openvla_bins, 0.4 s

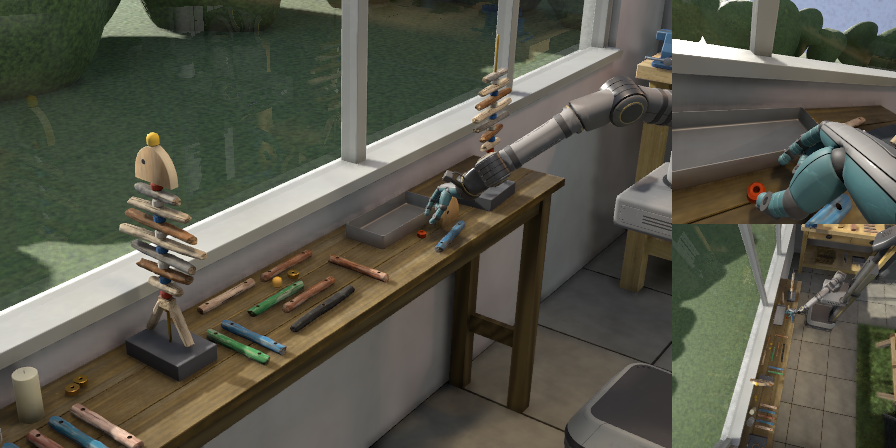R 224 -19 2185, -52 80 30, -13 -42 90, 24, tips 13 14 105, 13 64 105, 5 36 62. Base. Camera 957, 0 -91 -42

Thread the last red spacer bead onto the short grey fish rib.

126 135 130 128 128 128 75 128 128 128 128 128 128 128 128 128 128 128 128
